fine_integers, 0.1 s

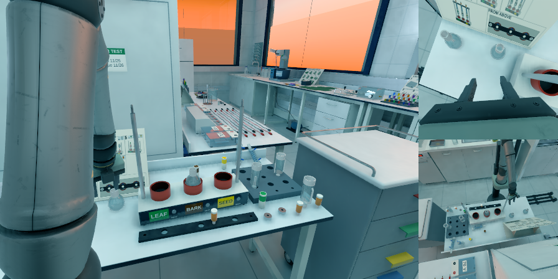R 440 21 167, 30 15 -94, 43 -90 0, 53. Base. Camera -201 -156 569, 90 -25 -36, -26 -97 1
43992,2128,16656,-29495,-6600,-5034,5348,0,0,0

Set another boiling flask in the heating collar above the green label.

45448,7949,15810,-29180,-7522,-4987,5348,0,2,0
